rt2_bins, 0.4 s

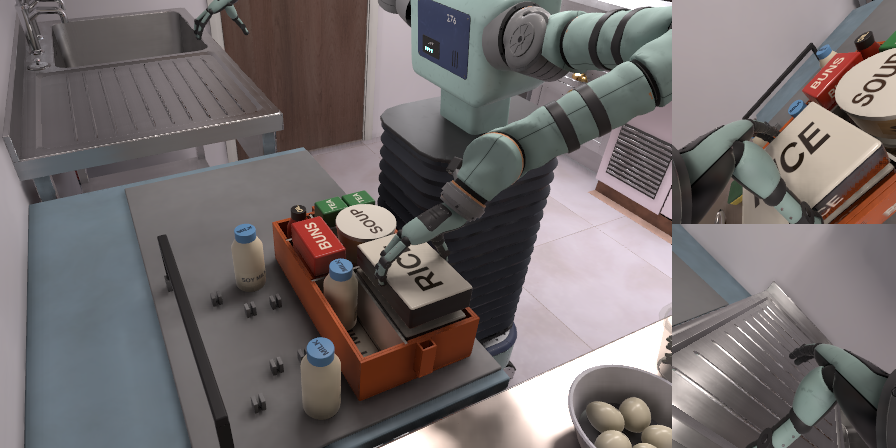R 461 -458 250, 0 0 -100, 100 -9 0, 81, tips 13 -22 96, 18 101 97, 3 101 98. L 425 438 140, 6 -2 -100, -100 0 -6, 81, tips 13 17 100, 18 -95 100, 4 -95 102. Base. Camera 780 924 649, -34 -73 -59, -91 42 0

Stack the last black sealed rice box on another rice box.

0 128 128 128 128 128 128 0 128 128 128 128 128 128 128 128 128 128 129 123 124 127 128 0 128 128 128 128 128 128 128 128 128 128 128 128
